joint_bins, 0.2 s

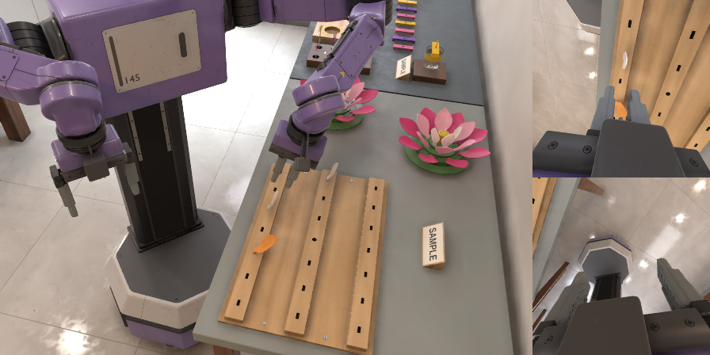R joints 151 48 41 119 -29 -92 77, 419 -210 235, 0 0 -100, 0 -100 0, 94. L joints 102 46 78 105 -38 -97 -140, 450 129 145, -18 -19 -96, 68 68 -27, 20. Torso joints 702. Base. Camera 1044 -254 840, -62 36 -70, 49 87 1

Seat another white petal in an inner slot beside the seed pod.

127 126 129 127 129 128 128 255 127 128 128 127 128 128 127 56 128 110 128 134
